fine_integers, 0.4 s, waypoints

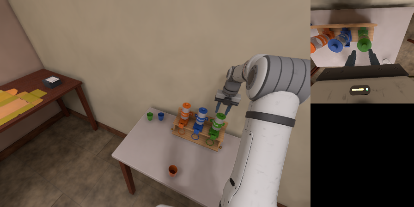R 633 -88 315, -4 1 -100, -22 -98 0, 38. Base. Camera 7 166 856, 75 14 -65, 19 -98 0
63279,-8846,31494,-31164,3464,703,3808,0,0,0

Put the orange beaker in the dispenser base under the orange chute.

57648,-1901,29095,-31216,-2565,4534,7079,0,0,-2
